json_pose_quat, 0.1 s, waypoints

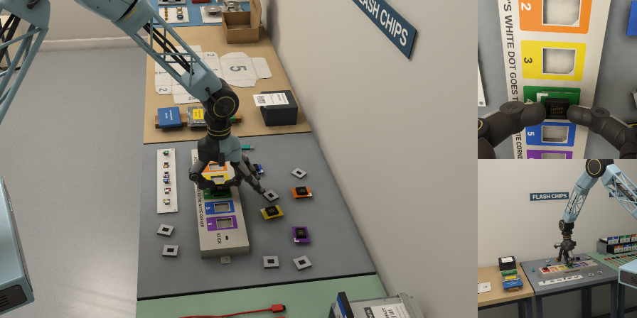R 680 69 55, -1 -2 -100, 93 -37 0, 24, tips 0 -26 158, 30 106 171, 0 21 160, -30 110 169. Camera 258 -768 899, 39 68 -62, 87 -49 1
{"arm": {"position": [0.680, 0.069, 0.055], "rotation": [0.006, 0.828, 0.561, -0.011], "gripper": 0.024, "thumb": [0.000, -0.026, 0.158], "index": [0.030, 0.106, 0.171], "middle": [0.000, 0.021, 0.160], "ring": [-0.030, 0.110, 0.169]}}

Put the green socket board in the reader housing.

{"arm": {"gripper": 0.030, "thumb": [0.000, -0.030, 0.158], "index": [0.030, 0.108, 0.170], "middle": [0.000, 0.025, 0.160], "ring": [-0.030, 0.112, 0.167]}}
